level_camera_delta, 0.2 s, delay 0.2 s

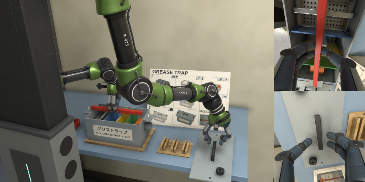R 297 752 1066, -9 100 3, -94 -9 32, 32, tips 0 -25 145, 12 24 147, -12 23 146. L -145 671 1260, -1 100 -8, 32 8 94, 7, tips 0 10 144, 12 -14 146, -12 -14 146. Base. Camera 831, -3 42 91, 100 6 0

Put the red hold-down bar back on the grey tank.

R500500500500500500499t500500500i500500500m500500500 L505509499500501499493t500471483i500527485m500529485
